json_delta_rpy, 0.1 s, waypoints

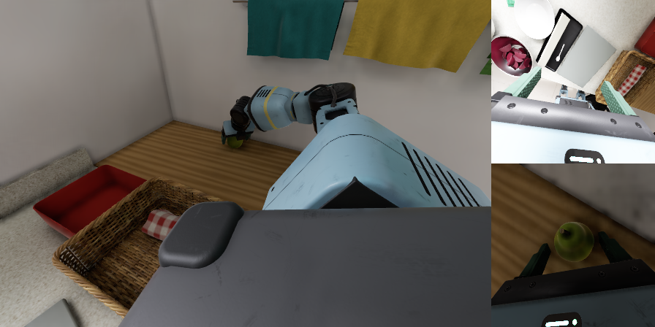R 396 -823 938, 34 -46 -82, -80 -60 1, 89. L 484 123 1354, 0 0 -100, 0 -100 0, 110. Base. Head -72 36. Camera 109 -83 1389, 25 -77 -59, -95 -31 0

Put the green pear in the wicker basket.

{"right": {"position": {"x": 4.9, "y": -7.1, "z": -11.9}, "rotation": {"roll": 0.2, "pitch": -0.1, "yaw": 0.1}}, "left": {"position": {"x": 0.3, "y": 0.1, "z": 0.3}}, "base": {"forward": 0.3, "left": -0.5, "turn_left": 0.0}, "head": {"pan": 0.2, "tilt": 0.0}}
